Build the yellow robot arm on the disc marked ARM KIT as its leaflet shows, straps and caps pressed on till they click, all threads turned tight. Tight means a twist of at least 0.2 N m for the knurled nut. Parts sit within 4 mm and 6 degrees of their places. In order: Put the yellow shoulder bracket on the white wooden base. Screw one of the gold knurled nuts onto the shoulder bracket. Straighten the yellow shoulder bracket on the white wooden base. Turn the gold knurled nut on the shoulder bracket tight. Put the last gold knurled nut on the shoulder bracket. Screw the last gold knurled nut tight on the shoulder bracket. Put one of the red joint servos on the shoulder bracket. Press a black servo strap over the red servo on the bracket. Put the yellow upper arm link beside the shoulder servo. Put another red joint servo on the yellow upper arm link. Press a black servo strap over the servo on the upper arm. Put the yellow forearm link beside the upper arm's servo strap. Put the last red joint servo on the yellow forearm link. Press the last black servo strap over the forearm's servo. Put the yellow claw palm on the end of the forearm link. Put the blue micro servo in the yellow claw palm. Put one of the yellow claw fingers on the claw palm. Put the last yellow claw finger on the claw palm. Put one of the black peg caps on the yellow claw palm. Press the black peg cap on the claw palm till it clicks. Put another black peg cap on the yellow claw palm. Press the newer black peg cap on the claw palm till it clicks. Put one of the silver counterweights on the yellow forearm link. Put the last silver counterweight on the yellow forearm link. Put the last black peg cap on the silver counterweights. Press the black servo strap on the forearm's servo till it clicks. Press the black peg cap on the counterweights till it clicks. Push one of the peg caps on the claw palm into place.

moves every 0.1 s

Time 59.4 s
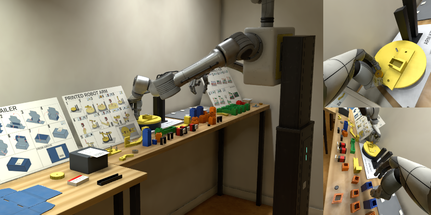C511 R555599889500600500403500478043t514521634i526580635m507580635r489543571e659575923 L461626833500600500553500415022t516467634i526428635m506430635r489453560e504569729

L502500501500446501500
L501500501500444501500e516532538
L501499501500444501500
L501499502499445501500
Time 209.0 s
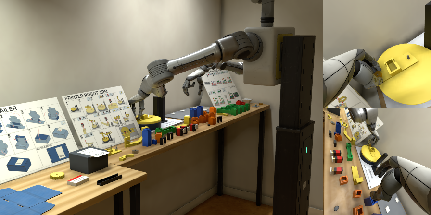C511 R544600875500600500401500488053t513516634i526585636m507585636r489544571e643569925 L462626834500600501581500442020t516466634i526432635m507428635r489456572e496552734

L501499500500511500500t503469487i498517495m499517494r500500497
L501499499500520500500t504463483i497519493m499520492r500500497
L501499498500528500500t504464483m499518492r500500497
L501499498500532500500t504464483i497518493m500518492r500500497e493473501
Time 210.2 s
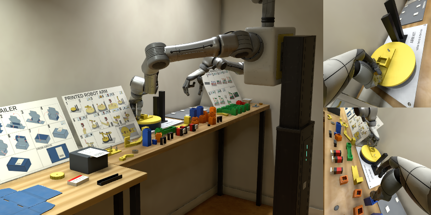C511 R545599875500600500401500488053t513516634i526585636m507585636r489544571e643569925 L464627834500600500525500403006t517460632i524446632m505429635r489454561e492534736

Lt504468484
L494498499t503472487i499505497m500518492
Lt501486495i500500501m500509497r500501500
L493498499t500501500i501497502m500501500r501501501
L493498499m501500500
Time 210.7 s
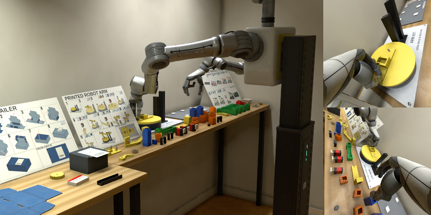C511 R545599875500600500401500488053t513516634i526585636m507585636r489544571e642569925 L464626834500600501525500403007t517462633i523449630m505428636r489454560e492534736

Li501496502m500499500
Lt500499500i500495502
Lt500500499i501493502m500498500
Lt499506500i502485503m500494500r500501501
Lt498512500i502478504m501490499r500502505
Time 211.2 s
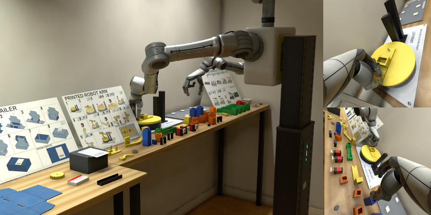C511 R545599875500600500401500488053t513516634i526585636m507585636r489544571e642569925 L464627834500600500525500403015t516467633i524447629m505424635r489455562e492534736

Lt498514501i503471506m501489500r500502507
Lt499507501i503465506m501492500r500501506
L493498502500493500500t500501501i502462506m501500501r500500505
L493499504500483500500i502459505m500504500r500500503
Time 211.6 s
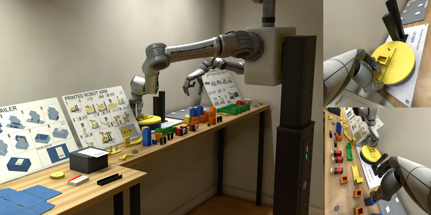C511 R545599875499600500401499488053t513516634i526585636m507585636r489544571e642569925 L464626833501600500531500405032t514476634i525440630m507416636r489456570e493535734

L493499505499468501500i501457504m500506500
L495502503499456500500t500498500i499478501m500501500r500500501e510541496
L501498500501459501500t501495500i499501500m500503500e508532502
L503496499501471502500t501495500i500506501m500505500
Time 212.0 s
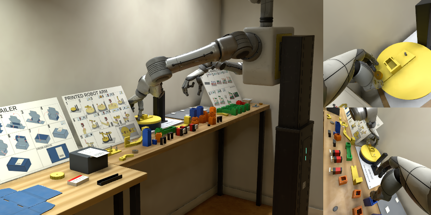C511 R544600876500600500401500488053t513516634i526585636m507585636r489544571e643569925 L461626834501600501576500435043t515472634i525404635m507421635r489456571e496549732

L504497499500484502500i500506500
L501498500500493501500t500497500i500506500m500505500
Li500505500m500505500
Lt500498500i500505500m500505500
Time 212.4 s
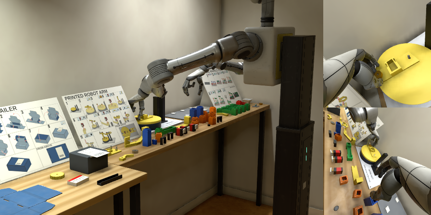C511 R544600875500600500401500488053t513516634i526585636m507585636r489544571e643569925 L462626834500600501582500443033t515469634i525411635m507428635r489456571e496552734

Lt500497500i500505500m500505500
Li500505500m500505500
Lt500502500i500505500m500501500
Li500505500m500500499
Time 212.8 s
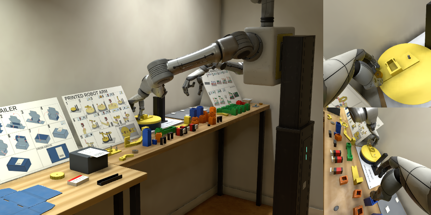C511 R544600875500600500401500488053t513516634i526585636m507585636r489544571e643569925 L462626834500600501582500443029t515469634i525418635m507430636r489456571e496551734

Li500505500
Li500504500
L502499499500505500500i500504500
L502499499500511500500i500504500
